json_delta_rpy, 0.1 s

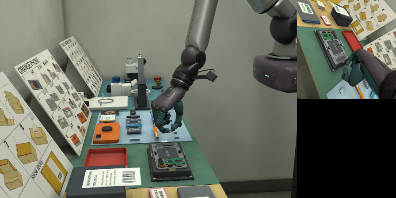R 482 186 49, 0 0 -100, 82 57 0, 3, tips 18 33 107, 18 57 109, 6 44 71, -10 40 63, -21 39 57. Base. Camera 589 1148 406, -5 -97 -25, -100 6 -2

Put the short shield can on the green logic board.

{"arm": {"position": {"x": 1.5, "y": 21.1, "z": -0.5}, "rotation": {"roll": 0.0, "pitch": 0.0, "yaw": 7.2}, "grip": 0.00}}
